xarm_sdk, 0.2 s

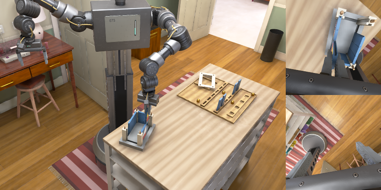R 344 -506 445, 0 0 -100, 0 -100 0, 110. L 559 66 193, 0 0 -100, -57 -82 0, 8. Base. Camera 1608 -226 1141, -77 19 -61, 22 98 3
right.set_servo_cartesian([344.0, -506.4, 445.3, -179.9, 0.0, 0.0])
right.set_gripper_position(850)
left.set_servo_cartesian([559.4, 66.4, 193.0, 180.0, 0.0, -34.9])
left.set_gripper_position(64)
base.move(0.0, 0.0, 0.0)

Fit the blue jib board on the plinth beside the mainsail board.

right.set_servo_cartesian([344.0, -506.2, 445.4, -180.0, 0.0, 0.0])
left.set_servo_cartesian([559.3, 66.4, 191.2, 179.8, 0.0, -34.8])
left.set_gripper_position(2)
